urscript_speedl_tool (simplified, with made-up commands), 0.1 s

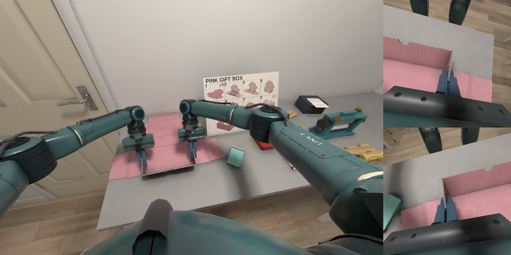R 8 501 360, 9 83 -54, -98 -1 -19, 2. L -198 502 315, 11 84 -53, -98 0 -20, 2. Base. Head -11 43. Camera 555, 0 68 73, 100 0 0

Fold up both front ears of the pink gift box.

right: speedl(in_tool([0.002, 0.042, 0.000, 0.00, 0.00, 0.00]), a=5)
right: rq_move(255)
left: speedl(in_tool([0.001, 0.041, 0.002, 0.00, 0.00, 0.00]), a=5)
left: rq_move(254)
set_base([0.000, 0.000, 0.00])
set_head([0.00, 0.00])
